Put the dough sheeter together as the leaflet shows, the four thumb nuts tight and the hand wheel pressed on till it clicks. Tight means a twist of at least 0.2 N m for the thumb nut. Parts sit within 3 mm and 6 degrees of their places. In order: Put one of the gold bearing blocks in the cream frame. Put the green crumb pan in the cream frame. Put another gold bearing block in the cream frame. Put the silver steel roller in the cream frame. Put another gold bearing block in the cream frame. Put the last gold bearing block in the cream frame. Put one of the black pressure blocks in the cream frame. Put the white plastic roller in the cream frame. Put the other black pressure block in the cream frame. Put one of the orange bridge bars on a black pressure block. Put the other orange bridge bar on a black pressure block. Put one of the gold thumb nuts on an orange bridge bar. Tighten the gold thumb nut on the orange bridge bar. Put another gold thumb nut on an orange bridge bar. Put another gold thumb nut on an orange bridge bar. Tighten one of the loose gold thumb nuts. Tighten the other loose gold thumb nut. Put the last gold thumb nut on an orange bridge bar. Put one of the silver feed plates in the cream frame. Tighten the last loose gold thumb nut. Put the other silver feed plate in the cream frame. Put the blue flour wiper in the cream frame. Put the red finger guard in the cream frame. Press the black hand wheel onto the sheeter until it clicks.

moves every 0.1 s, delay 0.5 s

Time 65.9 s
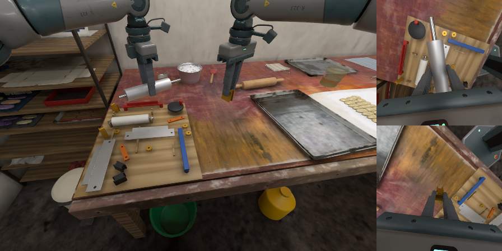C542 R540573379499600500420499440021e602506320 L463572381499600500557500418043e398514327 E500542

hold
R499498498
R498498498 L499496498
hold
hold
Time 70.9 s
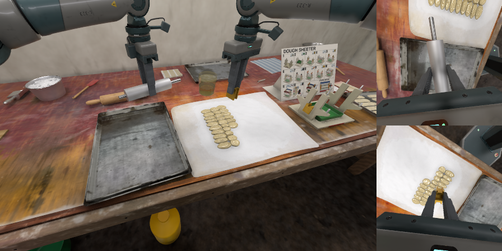C542 R543572380500600500418500443021e603505319 L463572380499600500557500418043e397514326 E500542

hold
B502497498
B507493495
B514485491
B522477486
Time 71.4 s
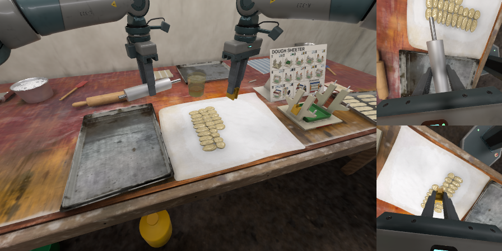C542 R543572380500600500418500443021e603505319 L463572380499600500557500418043e397514326 E500542

B528470480
B534463476
B538458473
B542453470
B545450467
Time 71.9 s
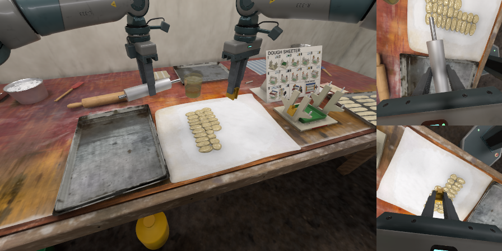C542 R543571380501600501418501443021e605505320 L464572381500600500557500418043e399514327 E500542

B547448466
B548447466
B548447466
B546449466
B544452468
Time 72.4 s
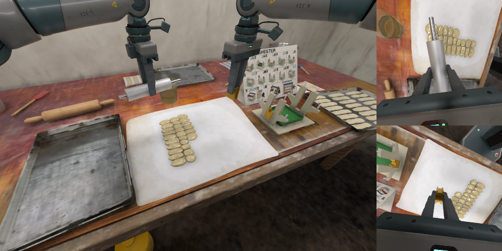C542 R543572380500600500418500443021e604505319 L463572381500600500557500418043e399514327 E500542

B540456471
B536461474
B531466478
B525473482
B518481487
